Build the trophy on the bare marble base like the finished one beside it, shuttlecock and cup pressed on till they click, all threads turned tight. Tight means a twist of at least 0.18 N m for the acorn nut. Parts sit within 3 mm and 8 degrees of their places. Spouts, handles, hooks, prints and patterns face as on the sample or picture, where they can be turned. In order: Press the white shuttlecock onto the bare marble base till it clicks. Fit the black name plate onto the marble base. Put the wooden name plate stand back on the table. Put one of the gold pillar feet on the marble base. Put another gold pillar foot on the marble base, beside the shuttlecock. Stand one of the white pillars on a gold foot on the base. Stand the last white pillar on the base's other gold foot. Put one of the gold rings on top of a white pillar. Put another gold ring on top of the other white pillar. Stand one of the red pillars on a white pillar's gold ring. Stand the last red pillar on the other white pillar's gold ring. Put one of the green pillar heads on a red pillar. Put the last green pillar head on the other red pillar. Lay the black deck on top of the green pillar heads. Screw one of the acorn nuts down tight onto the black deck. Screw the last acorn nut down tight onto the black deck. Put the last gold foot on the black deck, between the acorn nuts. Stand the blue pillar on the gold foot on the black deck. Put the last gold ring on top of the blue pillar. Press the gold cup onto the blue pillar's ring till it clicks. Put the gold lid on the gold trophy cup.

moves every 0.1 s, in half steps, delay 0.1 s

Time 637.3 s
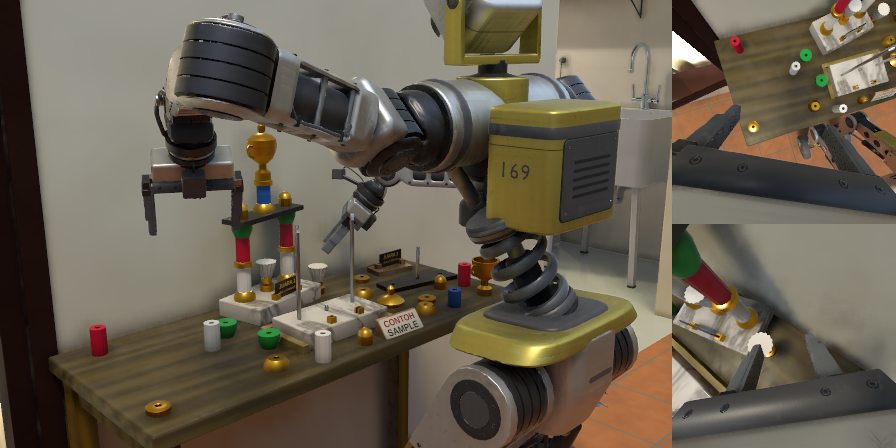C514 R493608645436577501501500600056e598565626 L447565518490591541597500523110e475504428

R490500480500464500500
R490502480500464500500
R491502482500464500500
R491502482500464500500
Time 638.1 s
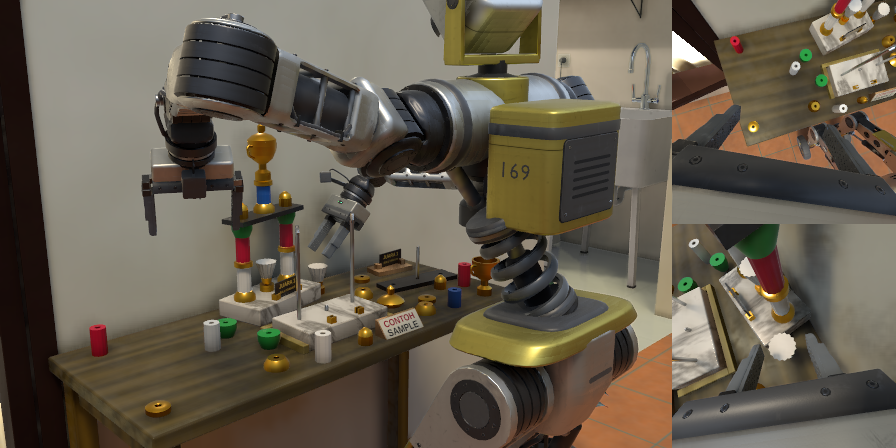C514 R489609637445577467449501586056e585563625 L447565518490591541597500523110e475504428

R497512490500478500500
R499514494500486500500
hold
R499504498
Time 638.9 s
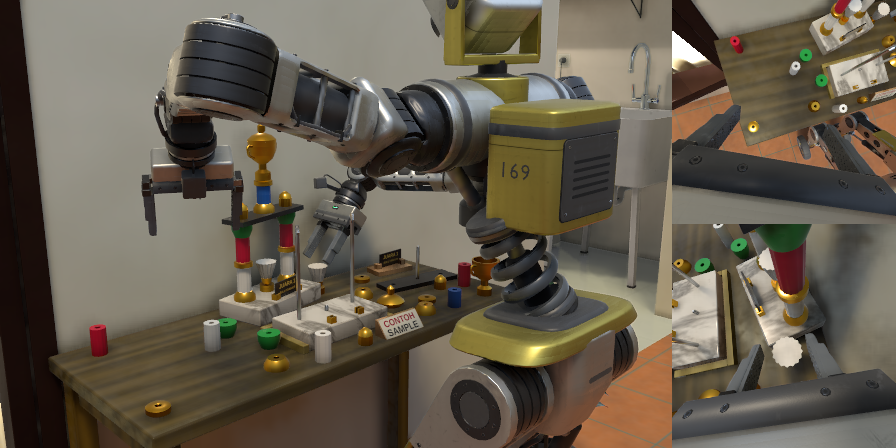C514 R488612635451576458435500576056e579563624 L447565518490591541597500523110e475504428

R498534501
R498544501
R500552500
R499552498
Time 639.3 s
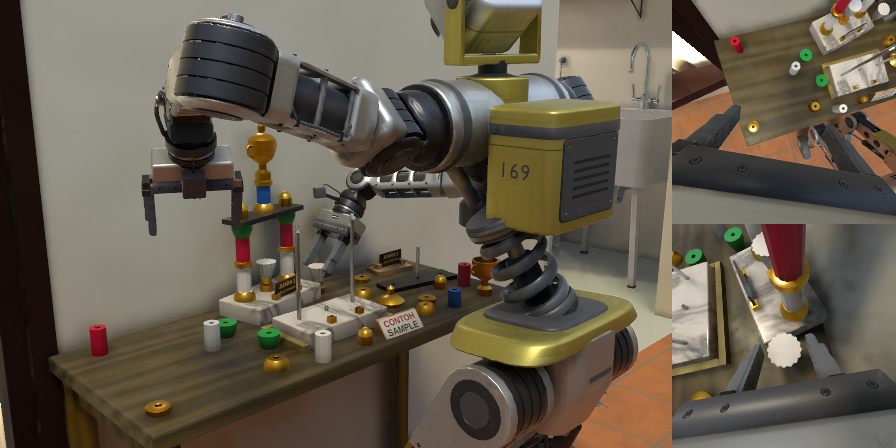C514 R488617635452577458435500576056e576565622 L447565518490591541597500523110e475504428

R500542500
R500530500
R501520502
R500512500
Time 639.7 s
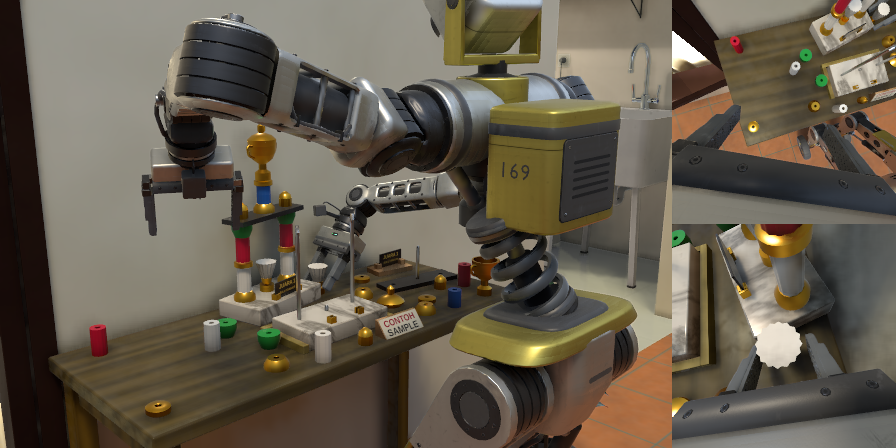C514 R488628635452577458435500576056e573567619 L447565518490591541597500523110e475504428

R500506500
hold
hold
R500500500500500500460
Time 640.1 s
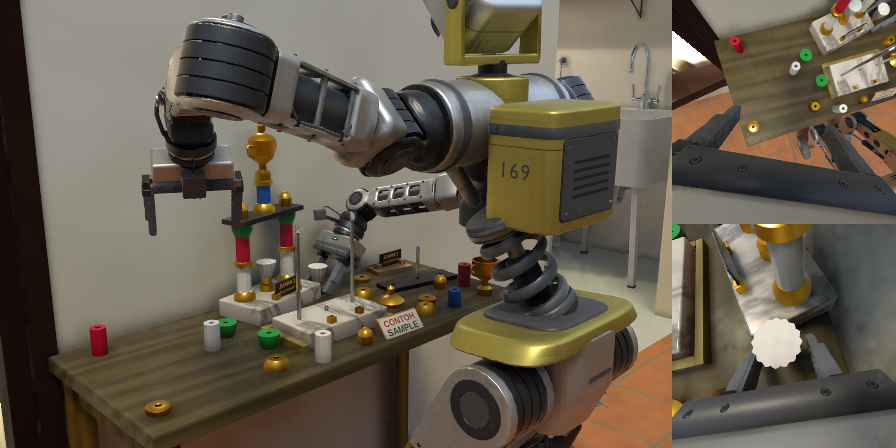C514 R488630635451577458435500576056e572568618 L447565518490591541597500523110e475504428

R500500500500500500460
R500500500500500500460
R500500500500500500490
R500500500500500500490
R500500500500500500490
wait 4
R502480499500502500500
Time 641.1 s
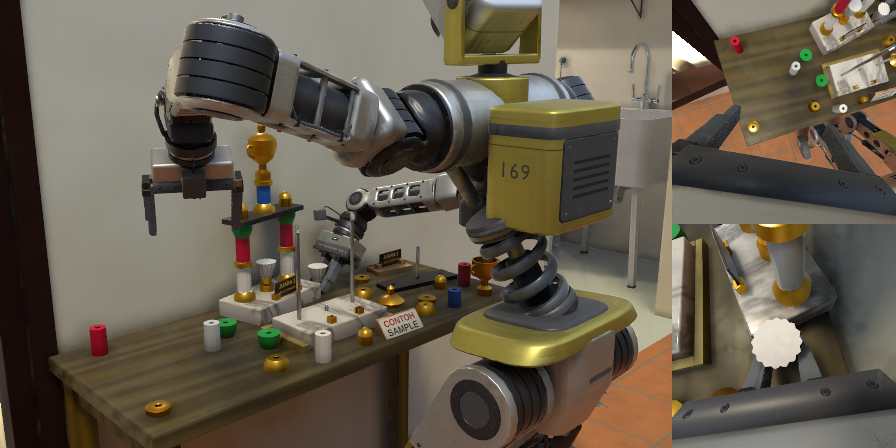C514 R488630635451577458435500576028e572568618 L447565518490591541597500523110e475504428

R509462495500504500500e537494519
R521448485500510500500e569496526
R536444471500518500500e594500525
R551452457500526500500e614502518
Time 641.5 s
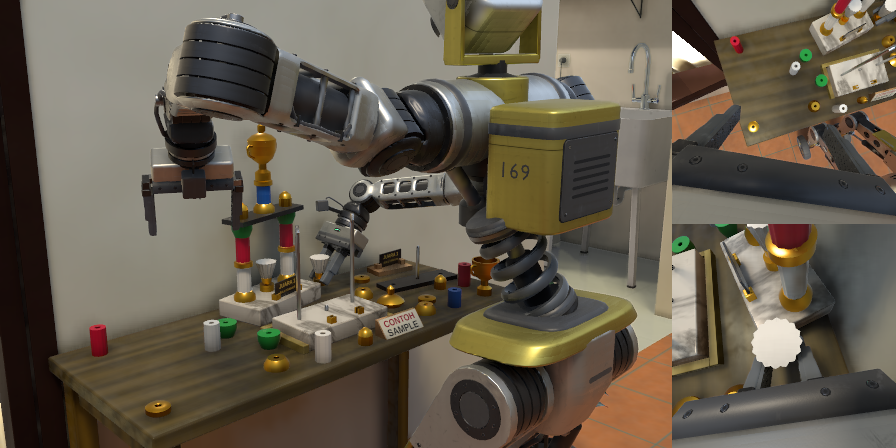C514 R490623633450577461438500578028e580567622 L447565518490591541597500523110e475504428

R561462447498532501500
R565474437498534501500
R564480433498536501500
R561486428498536501500
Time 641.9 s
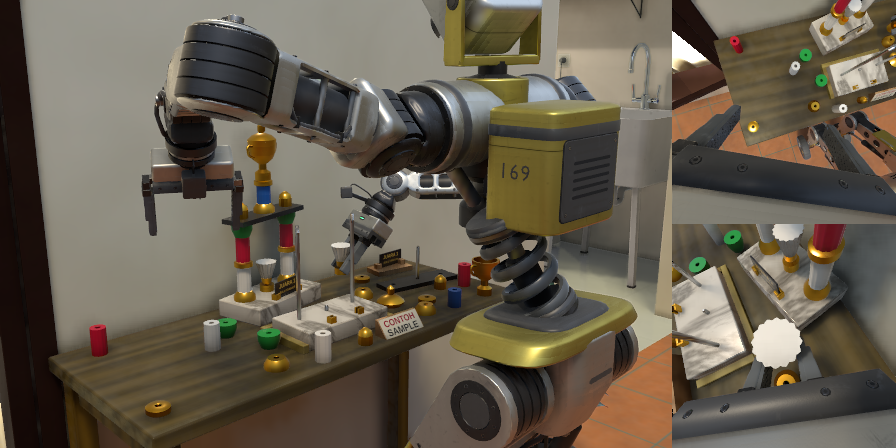C514 R503615623442577474457499590028e605567624 L447565518490591541597500523110e475505428

R557490424498536501500
R546494418497538499500
R537494414497538499500
R521496415500538500500
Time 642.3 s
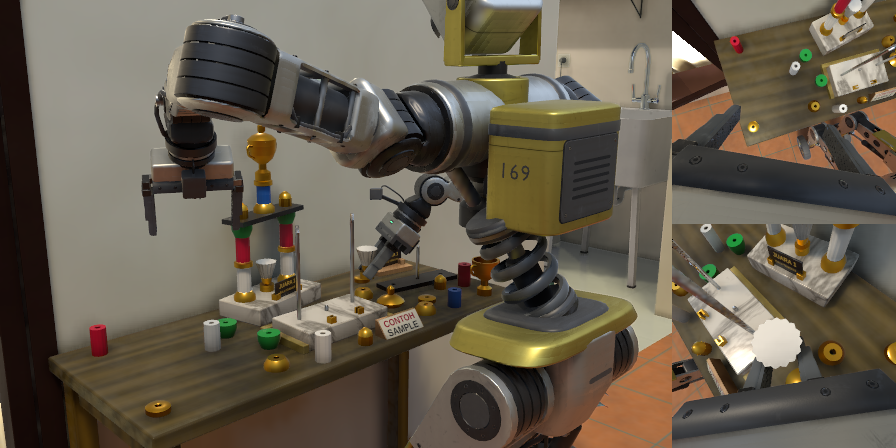C514 R515613607437577490483499599028e621567620 L447565518490591541597500523110e475504428

R505496415501538502500
R483498426500538500500
R466498441500538500500
R447500459500538500500
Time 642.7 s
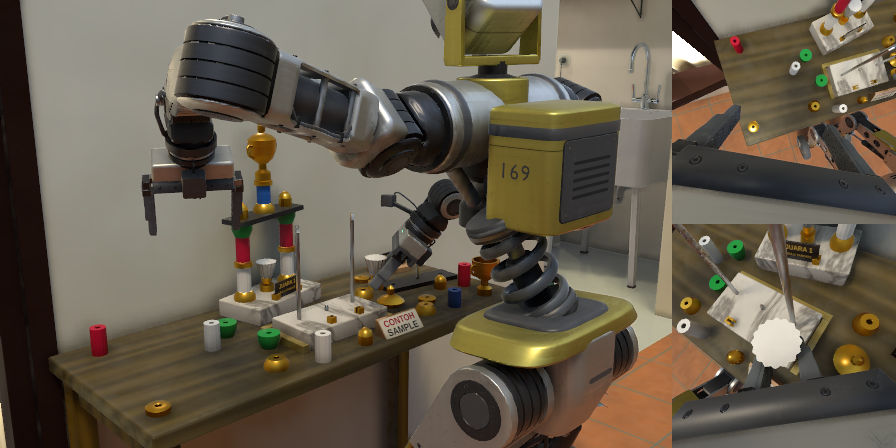C514 R516612589436577507511500599028e618580609 L447565518490591541597500523110e475504428

R433502478501538502500
R425506492500534500500
R424510506500532500500
R441516510500524500500
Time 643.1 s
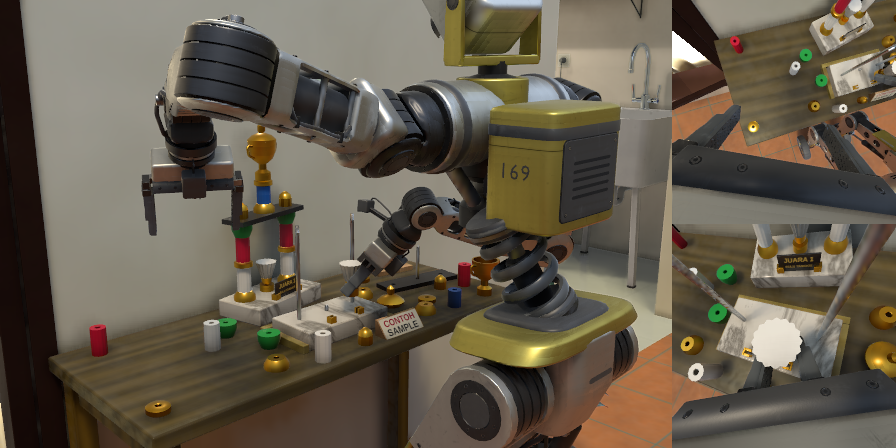C514 R503612583441577524537500593028e599593595 L447565518490591541597500523110e475504428

R461520509501514502500
R483514506501506502500
R495506503
hold
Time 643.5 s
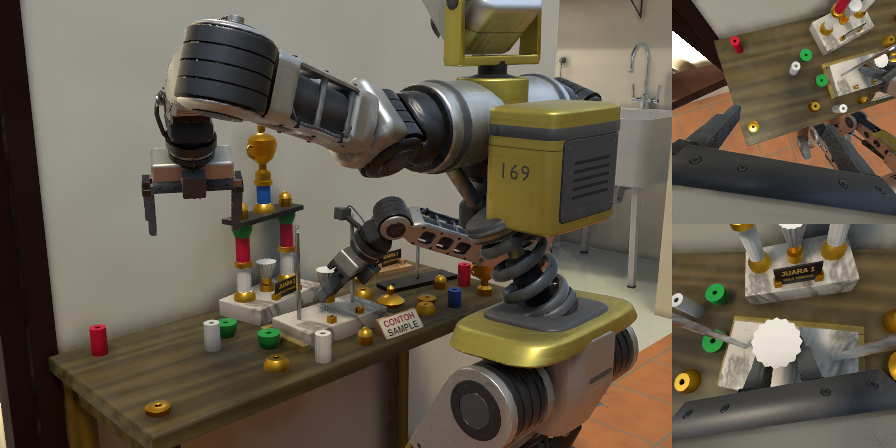C514 R494616585444577532549500587028e590595590 L447565518490591541597500523110e475504428

hold
R500506500
R498512501
R500516500
R500516500
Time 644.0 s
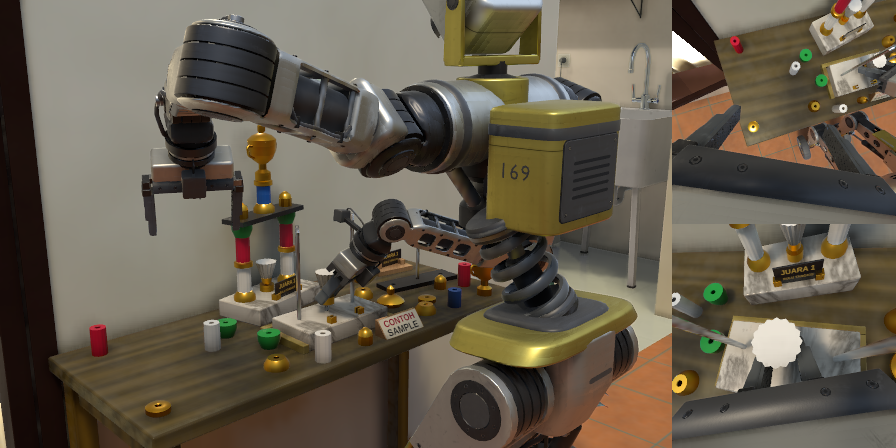C514 R493617585444576532549500587028e590595590 L447565518490591541597500523110e475504428

R500514500
R499514498
R500514500
R500510500
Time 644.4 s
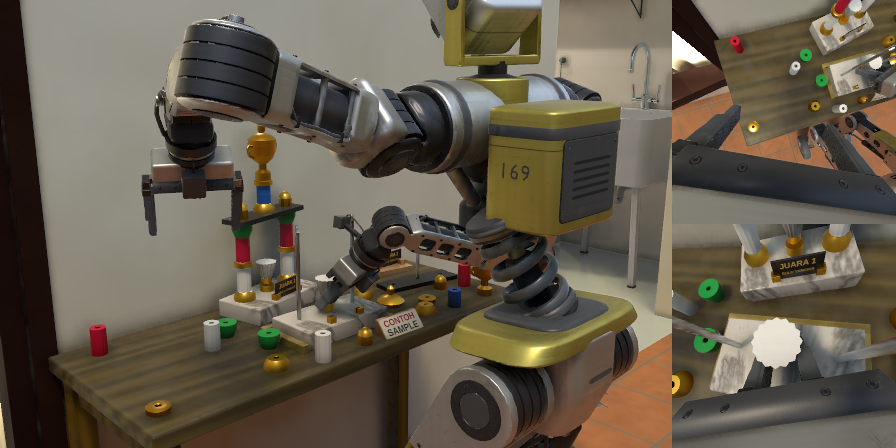C514 R493620585444576532549500587028e591595590 L447565518490591541597500523110e475504428

R500512500
hold
hold
R500504500
R500498500
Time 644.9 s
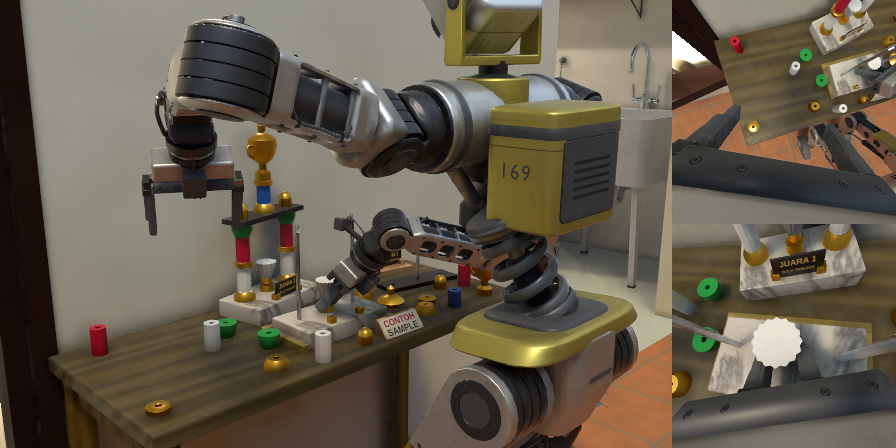C514 R493621585443576532549500587028e591595589 L447565518490591541597500523110e475504428

R500496500
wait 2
R500498500
R500500500499500498528
hold
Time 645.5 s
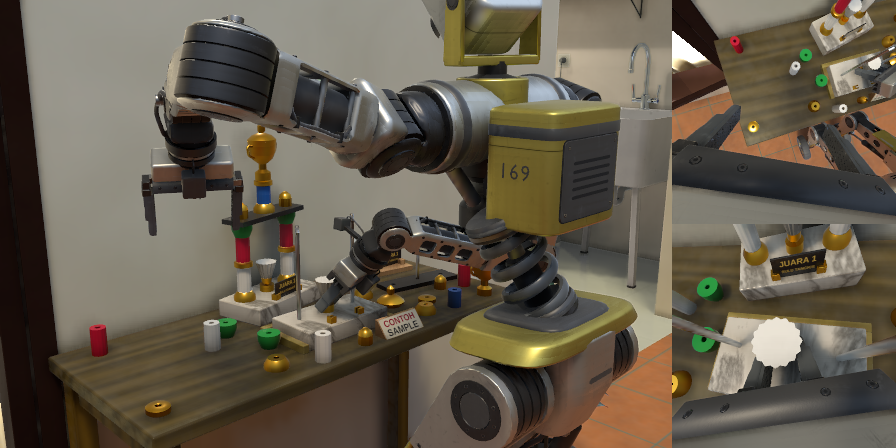C514 R493621585444576532549500587028e591596589 L447565518490591541597500523110e475505428

hold
R502502499500500500500
hold
hold
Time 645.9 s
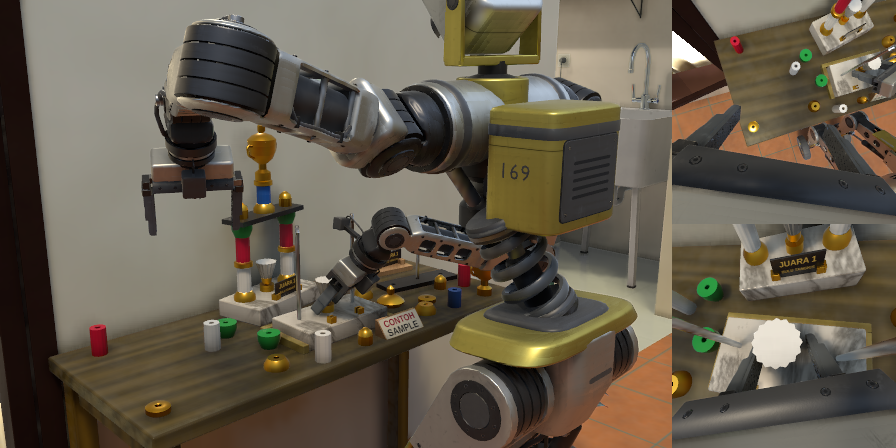C514 R493621585444577532549500587056e591595589 L447565518490591541597500523110e475504428

hold
R516494492
R533484485
R553476479
